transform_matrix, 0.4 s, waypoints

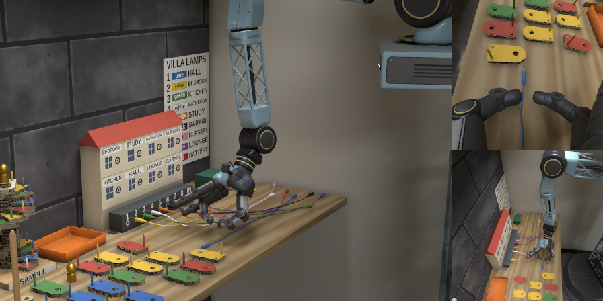R 590 -39 54, 35 55 -76, 91 -41 12, 16, tips 0 -21 158, 30 123 158, 0 19 160, -30 125 157. Base. Camera 234 1792 709, 17 -96 -23, -98 -17 0
matrix: 0.244 0.905 0.348 0.590 0.728 -0.408 0.551 -0.039 0.640 0.120 -0.759 0.054; gripper: 0.016; thumb: 0.000 -0.021 0.158; index: 0.030 0.123 0.158; middle: 0.000 0.019 0.160; ring: -0.030 0.125 0.157
base: 0.000 0.000 0.000

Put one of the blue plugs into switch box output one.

matrix: 0.254 0.902 0.349 0.606 0.724 -0.417 0.550 -0.003 0.641 0.113 -0.759 0.007; thumb: 0.000 -0.021 0.157; index: 0.030 0.126 0.155; ring: -0.030 0.124 0.157
